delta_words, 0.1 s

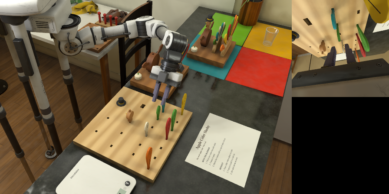R 62 715 750, -25 85 -46, 88 0 -48, 26. Base. Camera 844, 1 68 73, 100 -2 0

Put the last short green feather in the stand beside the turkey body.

R left 1 down 5 near 2 tipaway 0 B500500500
